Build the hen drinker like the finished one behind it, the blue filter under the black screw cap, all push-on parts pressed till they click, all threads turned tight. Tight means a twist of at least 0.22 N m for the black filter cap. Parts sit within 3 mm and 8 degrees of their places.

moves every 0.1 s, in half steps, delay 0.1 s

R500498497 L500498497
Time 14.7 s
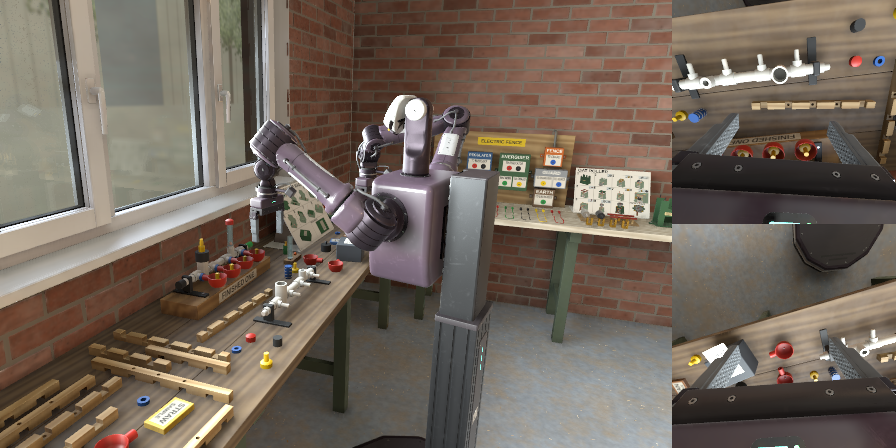C516 R531611678500600500449500414110e604527659 L448616607500600500449500414110e463535534

R502492496 L500494497
R502480496e496480501 L502480496e500484503
R500464497e494462502 L502464496e500466503
R502452496e493454501 L502452496e501458504
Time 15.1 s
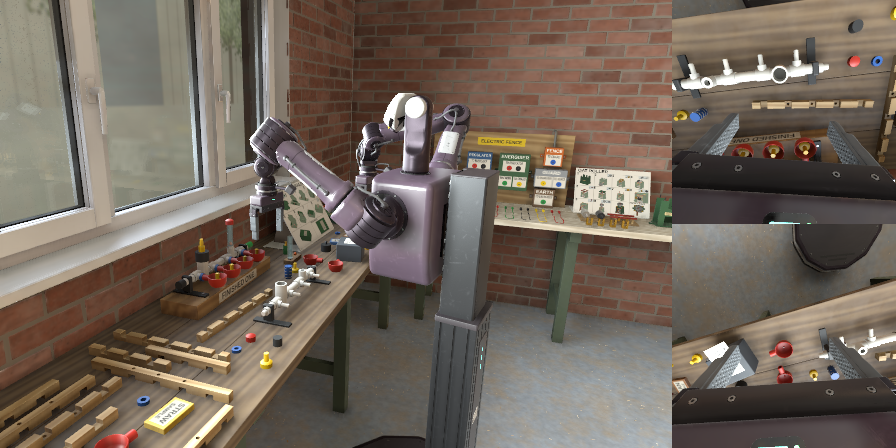C516 R531607678500600500449500414110e604523659 L448612607500600500449500414110e464531533

R503448497e494456499 L502450496e502458506
R502452499e494456499 L502454499e502460506
R500462497e493460504 L502462499e499464506
R500476497e494466508 L500476497e495470504
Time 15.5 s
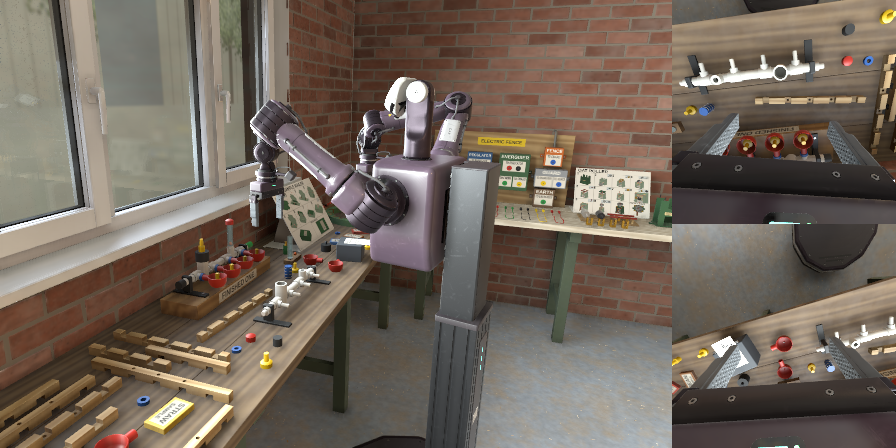C516 R531597678500600500449500414110e604513659 L448602607500600500449500414110e464521534

hold
hold
hold
hold
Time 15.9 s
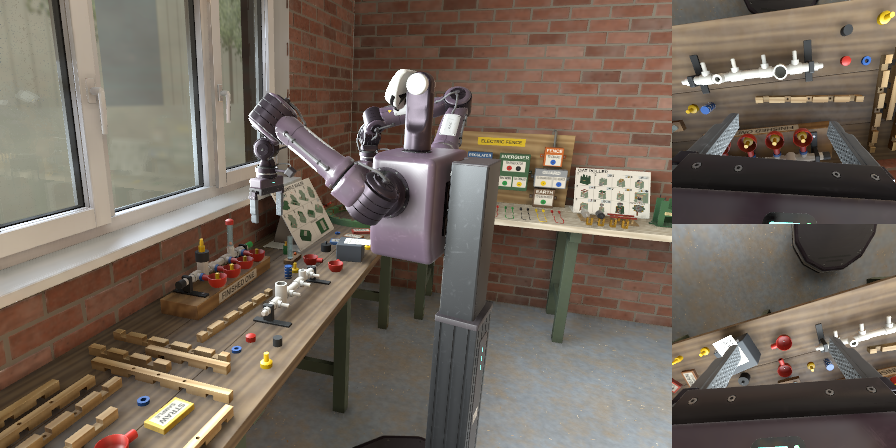C516 R531596678500600500449500414110e604511659 L448601607500600500449500414110e463519534

hold
B500502501
B499508503
B498518506
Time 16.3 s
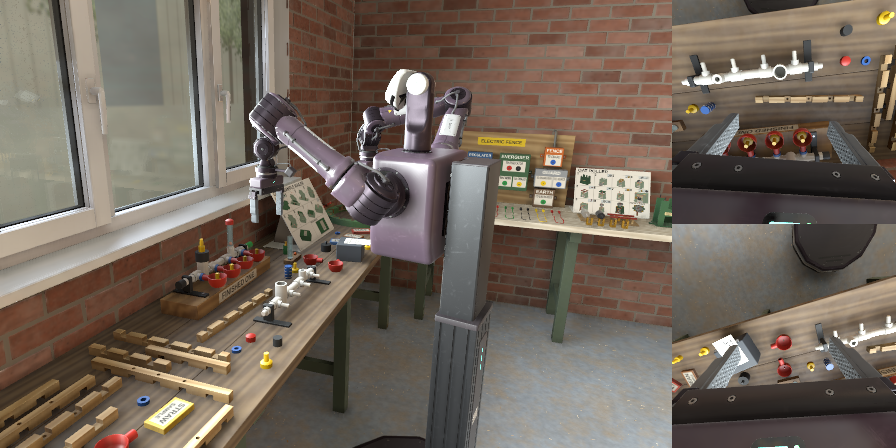C516 R531596677500600500449500414110e604511659 L448601606500600500449500414110e463519533

B497530510
B496540514
B495549518
B494555520
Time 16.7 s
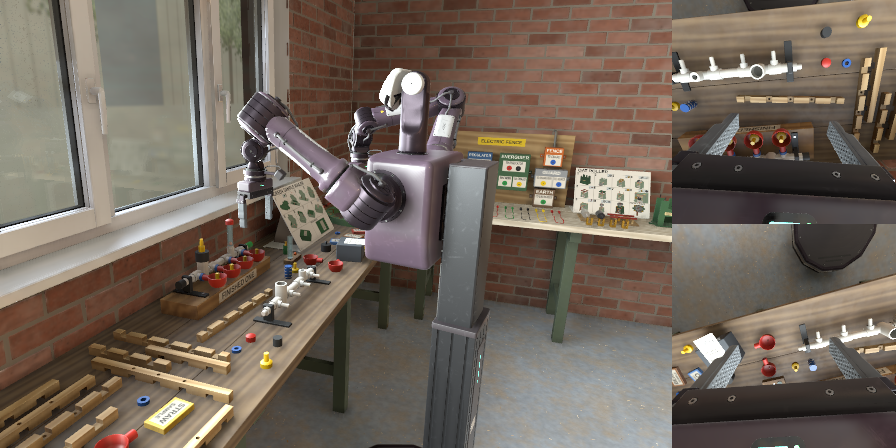C516 R520596663500600500452500412110e595511649 L439601589500600500452500412110e459519518

B493560521
B493563522
B493564523
B493563523
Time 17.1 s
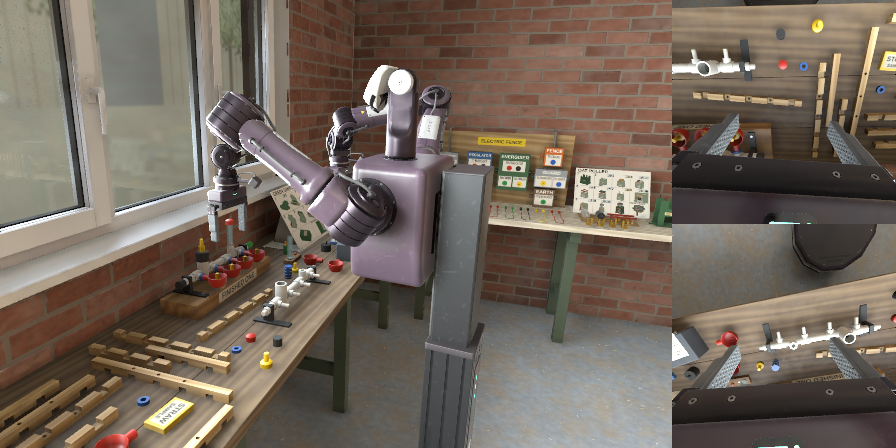C516 R502596634500600500458500409110e578511627 L426601555500600500458500409110e450519488

B493561522
B493557520
B494550518
B495542516
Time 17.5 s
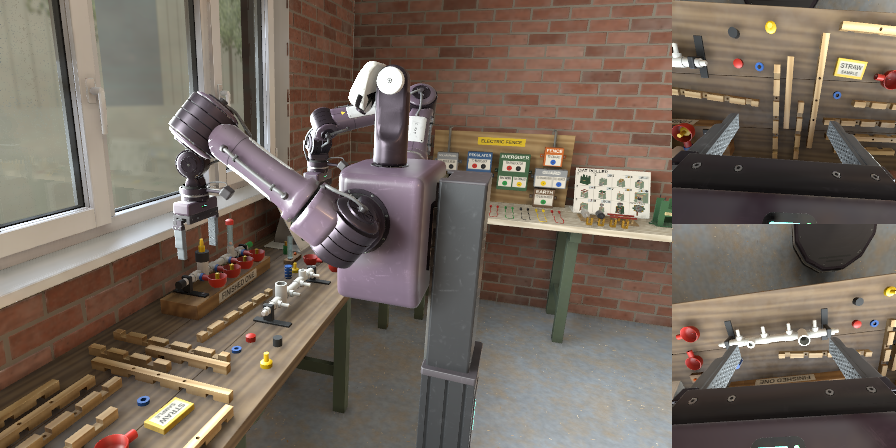C516 R486596605500600500464500407110e562511602 L416601521500600500464500407110e444519455

B497533513
B498524508
B499513504
hold
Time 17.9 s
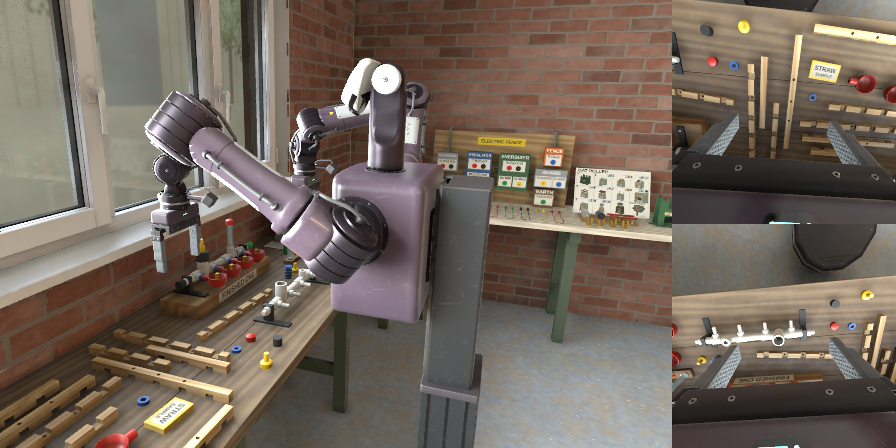C516 R478596589500600500467500406110e553511587 L411601502500600500467500406110e442519435

hold
hold
hold
hold
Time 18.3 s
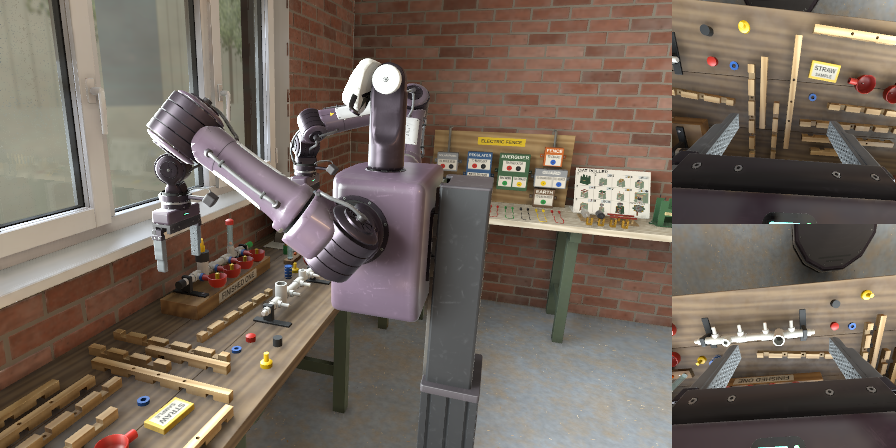C516 R479596591500600500467500406110e553511587 L412601504500600500467500406110e442519435

hold
hold
hold
hold
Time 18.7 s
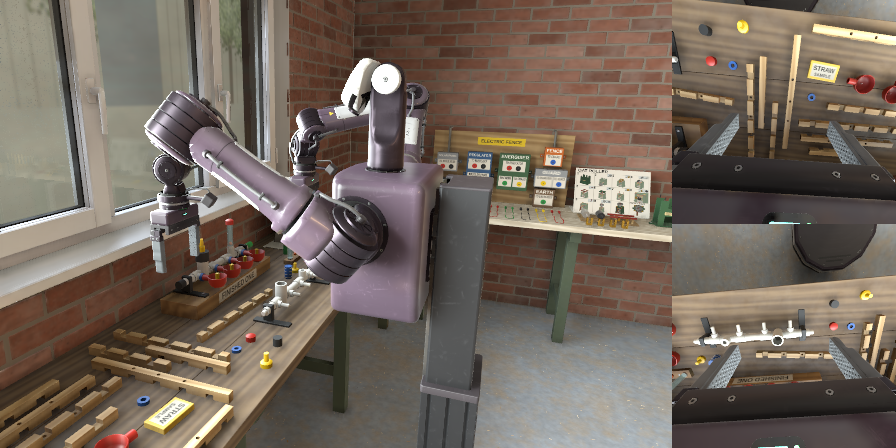C516 R478596590500600500467500405110e553511587 L411601503500600500467500406110e442519435

hold
R502498499
R503498500498502501500
R505498506497504505500
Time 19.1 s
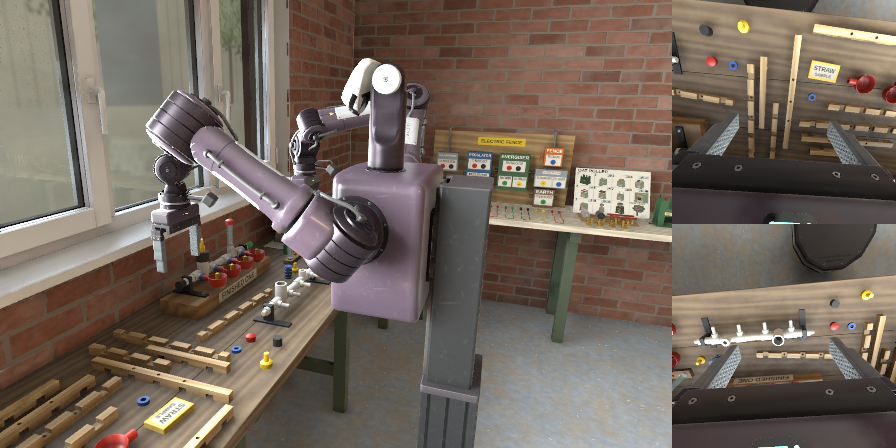C516 R478596590500600500467500406110e553511587 L411601504500600500467500406110e442519435

R506498513494506508500
R507500518494508508500 L503498497
R508504519492508509500
R508506519491508510500
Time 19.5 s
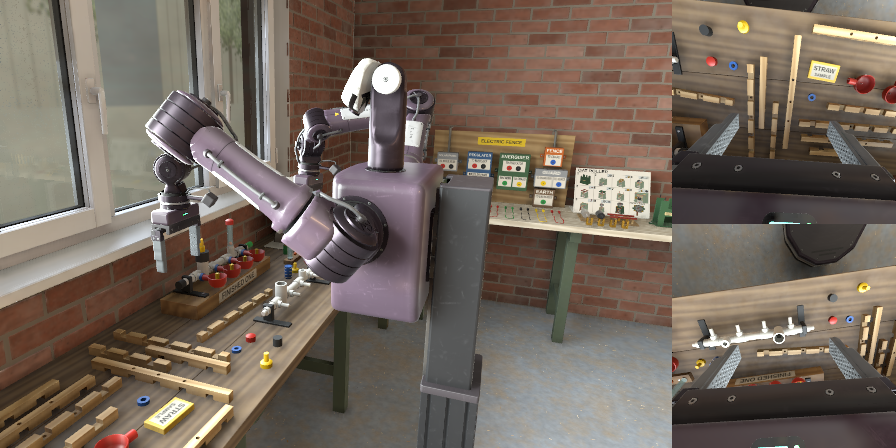C516 R480597595493600494462492408110e560517590 L411601503500600500467500406110e442519435

R508510519489510512500
R507516518485510513500
R504520515483508514500
R502526512483506514500e524554522
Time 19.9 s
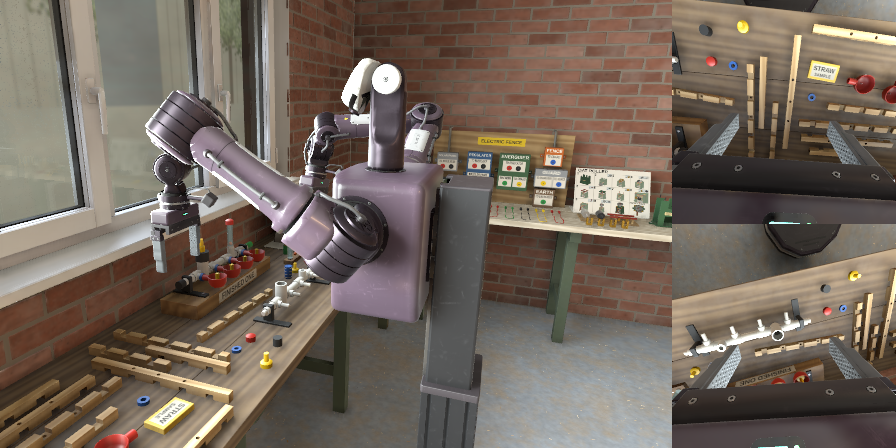C516 R481600599484597485457479412110e566524593 L411601503500600500467500406110e442519435

R497532505482506513500e517562527
R490536498480504514500e510568528
R485542489480500514500e503570526
R478544479480496514500e492578528
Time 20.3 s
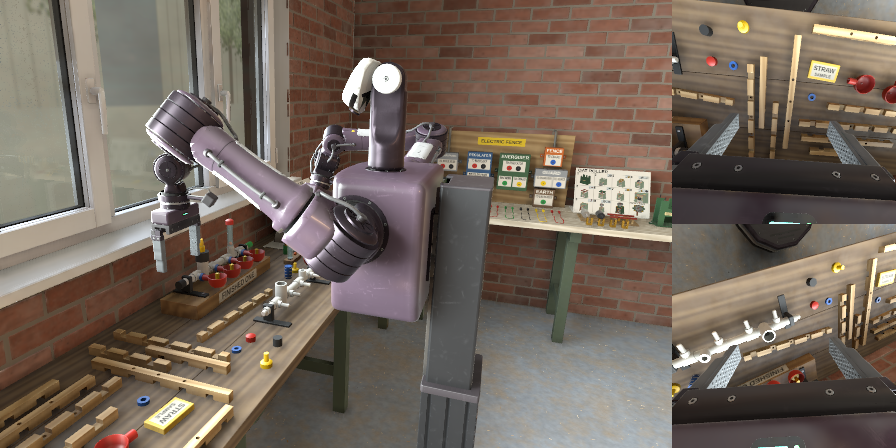C516 R479607600472592471458462418110e571537598 L411601503500600500467500406110e442519435

R469546469481492511500e482580531
R461546460482488510500e467574530
R456546451482484510500e458570527
R451542442486482509500e448566525
